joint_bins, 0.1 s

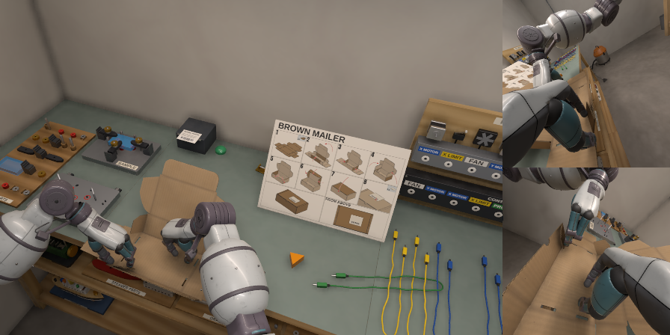R joints 76 27 -52 84 77 -73 -40, 765 -23 22, 0 0 -100, 17 99 0, 12, tips 21 34 152, 24 79 153, 9 54 91. L joints 51 25 -18 102 69 -91 -46, 670 121 33, 2 -10 -99, -18 98 -10, 23, tips 22 -28 154, 22 -89 155, 9 -54 93. Torso joints 471. Base. Camera 195 -451 1009, 69 26 -68, 38 -92 3

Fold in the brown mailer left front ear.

128 128 128 128 128 128 128 46 128 128 128 128 128 128 128 128 128 128 128 128 128 128 128 128 50 128 128 128 128 128 128 128 128 128 128 128 128 128
